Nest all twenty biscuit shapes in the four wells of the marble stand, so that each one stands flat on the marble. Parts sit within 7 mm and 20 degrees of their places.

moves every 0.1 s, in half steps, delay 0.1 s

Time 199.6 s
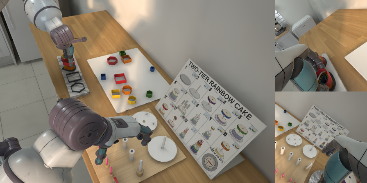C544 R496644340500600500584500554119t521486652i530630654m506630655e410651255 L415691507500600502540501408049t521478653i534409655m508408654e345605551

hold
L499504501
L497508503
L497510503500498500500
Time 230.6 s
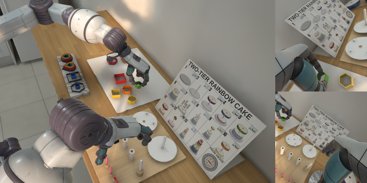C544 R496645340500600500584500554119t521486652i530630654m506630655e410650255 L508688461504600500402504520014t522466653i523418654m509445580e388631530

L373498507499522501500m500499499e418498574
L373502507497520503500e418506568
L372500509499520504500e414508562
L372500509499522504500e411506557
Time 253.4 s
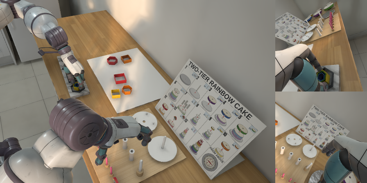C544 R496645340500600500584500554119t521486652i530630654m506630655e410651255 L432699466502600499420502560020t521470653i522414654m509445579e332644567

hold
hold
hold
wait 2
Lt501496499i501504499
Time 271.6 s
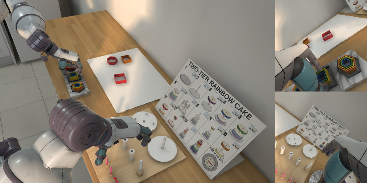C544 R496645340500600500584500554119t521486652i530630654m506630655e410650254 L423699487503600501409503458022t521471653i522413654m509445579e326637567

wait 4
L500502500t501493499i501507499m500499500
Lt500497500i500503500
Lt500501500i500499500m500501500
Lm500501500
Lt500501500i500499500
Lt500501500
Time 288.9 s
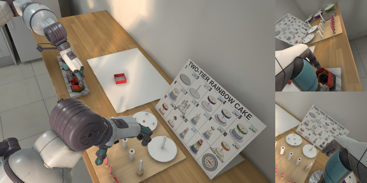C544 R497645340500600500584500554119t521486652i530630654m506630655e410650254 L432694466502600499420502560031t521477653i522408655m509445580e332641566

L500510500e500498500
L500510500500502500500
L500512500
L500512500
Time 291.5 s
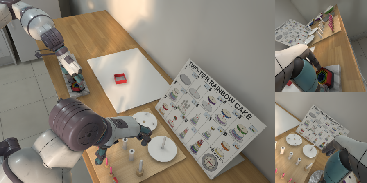C544 R496645340500600500584500554119t521486652i530630654m506630655e410650254 L432699466513599500422510561031t521477653i522407655m509444579e328647568

hold
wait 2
Lt501494499i501506499
L500502500t500499500i500501500
Lt500501500i500499500
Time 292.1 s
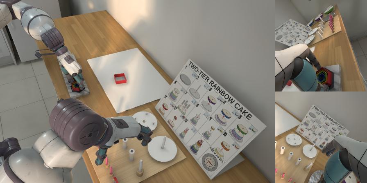C544 R497645340500600500584500554119t521486652i530630654m506630655e410650254 L432699466513599500422510561031t522477653i522407655m509444579e328647568

hold
Lt500501500i500499500
Lt500501500
Lt500504500i500496500
L500496500t500508500i500492500m500501506
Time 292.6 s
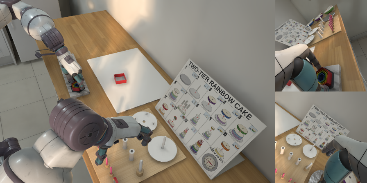C544 R497645340500600500584500554119t521486652i530630654m506630655e410650254 L432699466513599500422510561034t522479653i521405655m509444579e328647568

L500482500t500511500i500491500m500500507
L501466501499500501500t500507500i500495500m500500507
L507460504495494506500t500502500m500500507
L516462507489486509500m500501506
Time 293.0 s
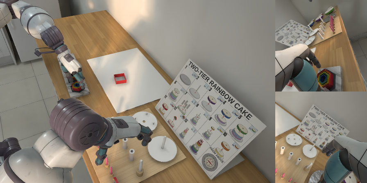C544 R497645340500600500584500554119t521486652i530630654m506630655e410650254 L432695466512599499422510561048t521489653i521396655m508444585e328645568

L539466514492476509500m500501505e520474494
L562470525497468506500m500501503
L585480530502460504500
L600490536503454503500m500500501e567478475
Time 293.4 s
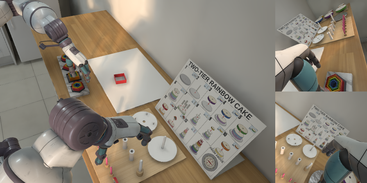C544 R496645340500600500584500554119t521486652i530630654m506630655e410650254 L438688469507600495414509550047t521488653i521396655m508445592e332640566

L606496539503452503500e570476472
L608500540503452503500e572482469
L605506540503452503500e577490465
L603512539504452501500e578492460
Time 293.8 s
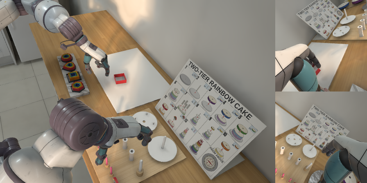C544 R497645340500600500584500554119t521486652i530630654m506630655e409649254 L462686478504600498401504514047t521488653i521396655m508446593e348636560

L596516535503456500500e574494459
L579522530503462500500e560500465
L555522521503472500500e544502473
L534518513501482499500
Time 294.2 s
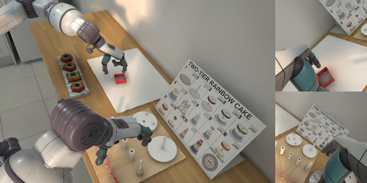C544 R497645340500600500584500554119t521486652i530630654m506630655e410650255 L482690485502600499402502481047t521488653i521396655m508446593e363635552

L516514507501490499500
hold
hold
hold
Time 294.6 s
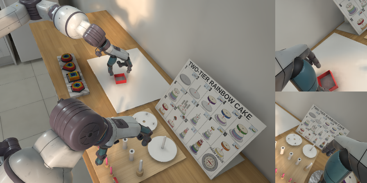C544 R497645340500600500584500554119t521486652i530630654m506630655e410650254 L487692487502600500404502472047t521488653i521396655m508446593e367636549

L499514504
L499528507
L500532506500498500500
L500526503
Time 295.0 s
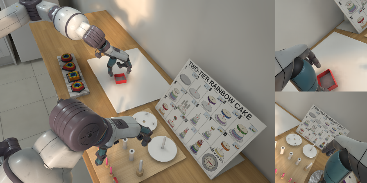C544 R497645340500600500584500554119t521486652i530630654m506630655e410650254 L487695488502600500404502473047t521488653i521396655m508446593e366638550

L499526499
L499526499
L500516500
hold
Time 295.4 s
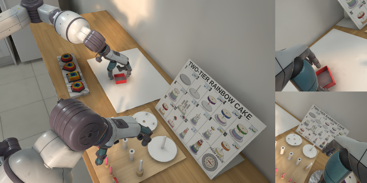C544 R497645340500600500584500554119t521486652i530630654m506630655e410650254 L487701488502600500404502472047t521488653i521396655m508446593e367641550

hold
hold
Lt500497500i500503500
Lt500493500i500506500
Lt500490500i500509500
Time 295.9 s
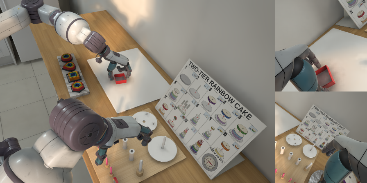C544 R497645340500600500584500554119t521486652i530630654m506630655e410650254 L487701488502600500404502472045t521487653i521398655m508446593e367642550

Lt500499500i500501500
Lt500496500i500504500m500500498
Lt500493499i501508499m500501496
Lt500490499i501510499
Lm500500496
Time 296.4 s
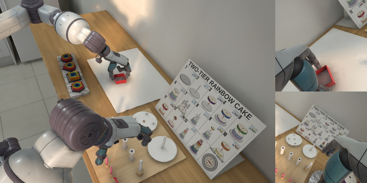C544 R497645340500600500584500554119t521486652i530630654m506630655e410650254 L487701488502600500404502472035t521480653i521404655m509446591e367642550

L500488500t501491499i501510499m500500496e499484499
L500468500t501491499m500500496
L497454500t501490499m500500496
L490458499m500500496
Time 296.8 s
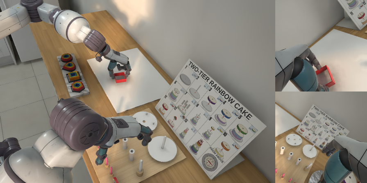C544 R497645340500600500584500554119t521486652i530630654m506630655e410650254 L487698488502600500404502472033t521479653i522406655m509446586e366639550

L472462498501498501500
L443464499501496501500m500500496e464472518
L415470500500494500500e446478529
L392484498500494500500e432484538
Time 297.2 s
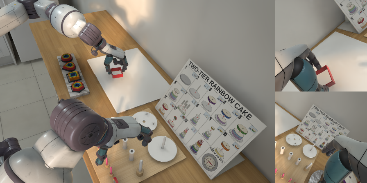C544 R497645340500600500584500554119t521486652i530630654m506630655e410650254 L480690488502600501405502470033t521479653i522406655m509446582e362634552

L381496499499494501500m500498499e426492535
L378498499500494503500e423496535
L377502497500494503500e422494531
L377504497500494503500e423496527
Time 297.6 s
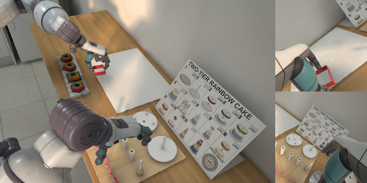C544 R497645340500600500584500554119t521486652i530630654m506630655e410650254 L455687488503600501406503466033t521479653i522406655m509444579e346633560

L385508497499494504500e424498525
L398512498499494504500
L419514499
L446512499500498503500
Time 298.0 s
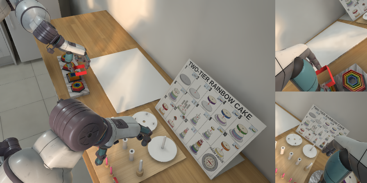C544 R496645340500600500584500554119t521486652i530630654m506630655e410651255 L430689487503600501408503462034t521479653i522406655m509444579e329633566

L469510498500498503500
hold
hold
hold
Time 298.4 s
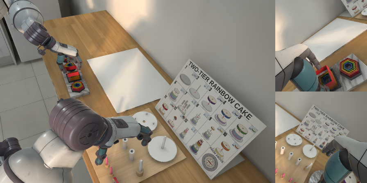C544 R497645340500600500584500554119t521486652i530630654m506630655e410651255 L422691487502600501408503460034t521479653i522406655m509444579e324634567

hold
L500502500500498500500
L501508499500496500500
L503510497500494500500
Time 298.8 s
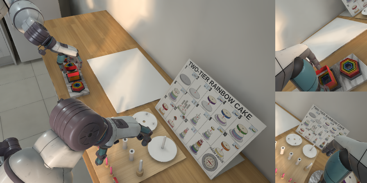C544 R497645340500600500584500554119t521486652i530630654m506630655e410651255 L422691487502600501408502460034t521479653i522406655m509444579e325634567

L504512498
L501512499
L500512500
L499510501
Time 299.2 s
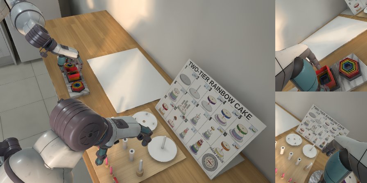C544 R497645340500600500584500554119t521486652i530630654m506630655e410651255 L423693486502600501410502457034t521479653i522406655m509444579e327635567

L499512501500502500500e496500502
L499512501
L500510500500502500500
L500512500
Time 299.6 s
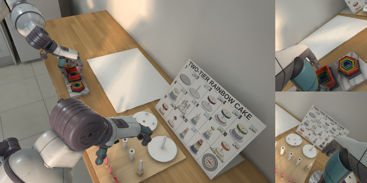C544 R497645340500600500584500554119t521486652i530630654m506630655e410650254 L423696487502600501409502458034t521479653i522406655m509444579e326636567

L500512500
L499512501
L499512501
L500510500
